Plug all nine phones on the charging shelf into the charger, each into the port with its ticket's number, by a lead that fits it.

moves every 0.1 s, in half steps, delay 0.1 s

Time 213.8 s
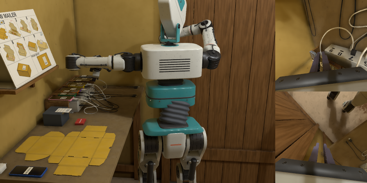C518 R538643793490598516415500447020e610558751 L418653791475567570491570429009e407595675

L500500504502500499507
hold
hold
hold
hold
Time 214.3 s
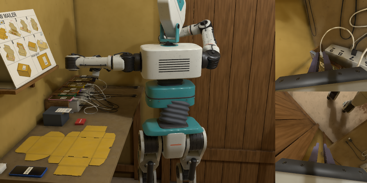C518 R537643793490598516415500447020e610558751 L418653792475566570491571430016e407595675

L503498496
L507486484
L512470477
L527454494499502498500
L536448523496504500500
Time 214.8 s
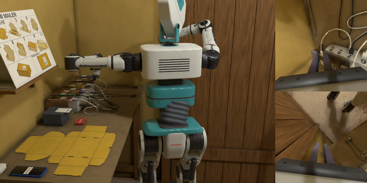C518 R537643793490598516415500447020e610558751 L421646789476567571491571430016e407595673

L535472558484518504500e509474573
L526504579472534507500e514468595
L517518580466544510500e523470597
L514524570466548512500e530472595
L512524567467550519500e541478601
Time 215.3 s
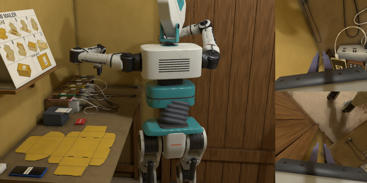C518 R537644793490598516415500447020e610558751 L428646808490582557462550422016e412588698

L508526564469552522500
L506534561470552524500
L504540555472550527500
L500546546476548532500
L497550536481544531500
